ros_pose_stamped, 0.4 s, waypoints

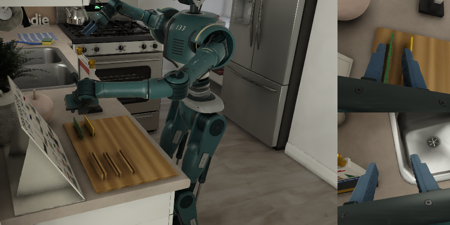R 405 -416 278, 75 -1 -67, -2 -100 0, 50. L 587 149 115, -2 -77 -64, -100 3 0, 26. Base. Camera 880 1464 696, -42 -81 -40, -90 44 6
right_pose: {position: {x: 0.4050, y: -0.4157, z: 0.2778}, orientation: {x: 0.912, y: -0.008, z: 0.409, w: 0.002}}
right_gripper: {position: 0.0498}
left_pose: {position: {x: 0.5866, y: 0.1487, z: 0.1153}, orientation: {x: 0.630, y: -0.650, z: 0.297, w: 0.303}}
left_gripper: {position: 0.0258}
base: {forward: 0.0000, left: 0.0000, turn_left: 0.000}

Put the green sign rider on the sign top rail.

left_pose: {position: {x: 0.5868, y: 0.1309, z: 0.0439}, orientation: {x: 0.638, y: -0.643, z: 0.300, w: 0.299}}
